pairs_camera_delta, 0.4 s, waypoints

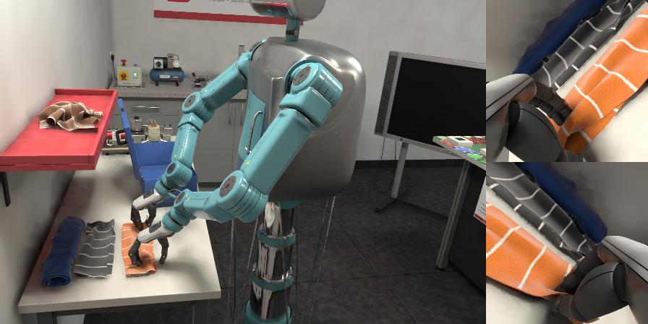R -336 217 1412, -14 92 36, -97 -6 -22, 0, tips 15 36 125, 19 51 126, 5 51 126. L -276 291 1251, -10 92 37, 98 3 20, 51, tips 15 -13 124, 21 -79 126, 4 -79 125. Base. Camera 768, 6 -93 -37

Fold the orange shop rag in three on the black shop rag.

R: position x=-1 y=+0 z=+0 thumb thumb_x=+3 thumb_y=+23 thumb_z=-9 index index_x=+1 index_y=-14 index_z=-6 middle middle_x=+0 middle_y=-7 middle_z=-4 | L: position x=-5 y=+3 z=-1 rotation rx=-0.2 ry=-0.2 rz=+0.1 grip=-13 thumb thumb_x=+0 thumb_y=-5 thumb_z=+0 index index_x=+0 index_y=+9 index_z=+0 middle middle_x=+0 middle_y=+8 middle_z=+0
